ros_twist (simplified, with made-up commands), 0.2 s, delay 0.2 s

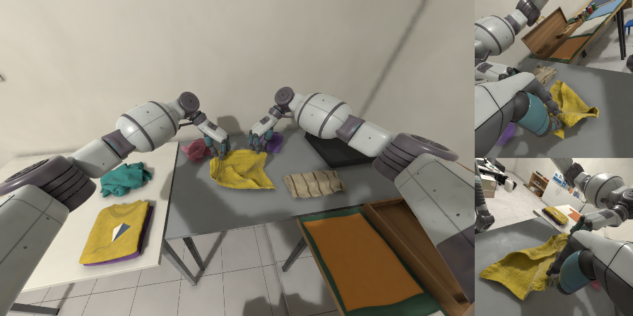R 778 -215 936, -5 9 -99, -27 96 10, 0, tips 21 48 153, 31 62 155, 7 60 153. L 771 -30 935, -2 -6 -100, 44 90 -7, 0, tips 22 -45 154, 31 -66 155, 5 -63 155. Base. Head -10 42. Camera 213 -15 1415, 73 -13 -67, -17 -98 0

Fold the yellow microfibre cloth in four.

right_twist: {linear: {x: 0.002, y: 0.008, z: 0.101}, angular: {x: 0.02, y: -0.06, z: -0.05}}
right_gripper: {position: 0.000}
right_thumb: {thumb_x: 0.000, thumb_y: 0.000, thumb_z: 0.000}
right_index: {index_x: 0.000, index_y: 0.000, index_z: 0.000}
right_middle: {middle_x: 0.000, middle_y: 0.000, middle_z: 0.000}
left_twist: {linear: {x: 0.000, y: 0.017, z: 0.102}, angular: {x: -0.02, y: 0.04, z: 0.11}}
left_gripper: {position: 0.000}
left_thumb: {thumb_x: 0.000, thumb_y: 0.000, thumb_z: 0.000}
left_index: {index_x: 0.000, index_y: 0.000, index_z: 0.000}
left_middle: {middle_x: 0.000, middle_y: 0.000, middle_z: 0.000}
cmd_vel: {linear: {x: 0.000, y: 0.000}, angular: {z: 0.00}}
head: {pan: 0.00, tilt: 0.00}
